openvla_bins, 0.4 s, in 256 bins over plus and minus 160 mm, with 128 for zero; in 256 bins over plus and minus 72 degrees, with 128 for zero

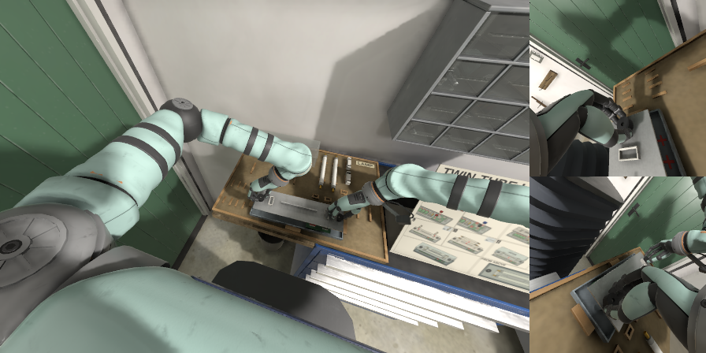R 236 125 555, 1 62 78, -100 -5 5, 16, tips 13 25 104, 21 53 106, 5 54 105. L -14 68 598, 0 62 79, 99 -13 10, 17, tips 14 -24 104, 20 -54 105, 5 -53 104. Base. Head 18 52. Camera 1561, 0 -61 -79

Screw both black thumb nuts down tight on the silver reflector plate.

128 127 128 128 146 152 4 128 128 128 128 128 128 128 128 128 128 127 128 128 147 153 8 127 128 128 128 128 128 128 128 128 128 128 128 128 128
